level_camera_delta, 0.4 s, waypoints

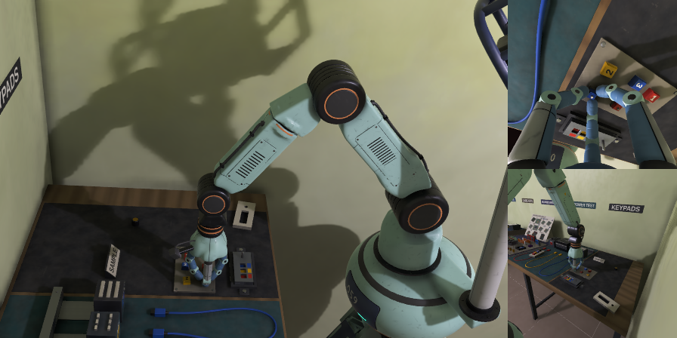R -8 1011 1040, -1 100 0, -8 0 100, 14, tips 0 -14 146, 13 8 146, -14 8 146. Base. Camera 1883, 6 55 83, 99 -11 0

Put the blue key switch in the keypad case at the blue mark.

R501484501500500500496t500501500i499500500m501500500 B500500500
